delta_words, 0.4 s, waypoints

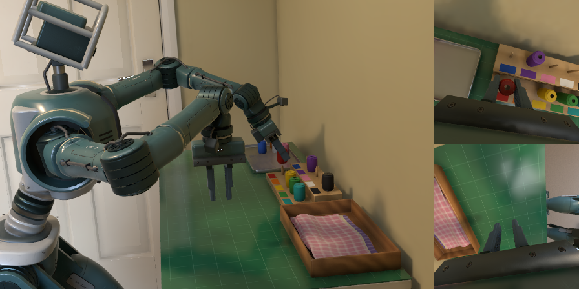R -19 449 1288, 0 100 0, -100 0 -10, 24. L 166 502 1758, 49 87 6, 12 0 -99, 29. Base. Camera 582, -1 25 97, 100 6 0

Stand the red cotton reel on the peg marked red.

R right 0 L down 3 away 1 close 29
